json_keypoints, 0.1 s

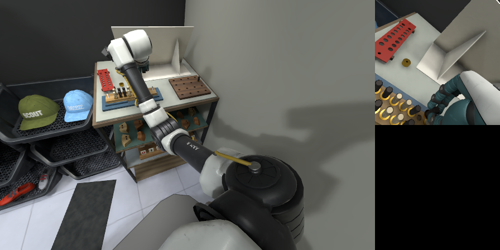R 651 -324 106, 5 -3 -100, 92 -38 5, 3, tips 15 37 124, 24 55 126, 6 55 125, -10 41 57, -22 41 52. Base. Head -46 45. Camera 110 -61 456, 40 -51 -76, -71 -70 9
{"arm": {"points": [645.0, -320.7, 225.9, 640.1, -319.9, 105.4, 661.2, -328.7, 106.7], "thumb": [15.2, 36.9, 124.1], "index": [24.2, 54.9, 126.0], "middle": [6.2, 54.7, 125.4], "ring": [-9.6, 41.5, 57.5], "little": [-21.8, 41.2, 52.1]}, "base": [0.0, 0.0, 0.000], "head": [-0.800, 0.779]}

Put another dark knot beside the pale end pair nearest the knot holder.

{"arm": {"points": [645.0, -321.7, 209.8, 641.9, -321.0, 89.4, 660.3, -328.6, 90.6], "thumb": [15.9, 44.2, 122.2], "index": [23.1, 50.9, 123.7], "middle": [6.0, 50.8, 123.6], "ring": [-9.7, 41.6, 57.4], "little": [-21.5, 41.3, 52.0]}, "base": [0.2, 0.0, 0.000]}
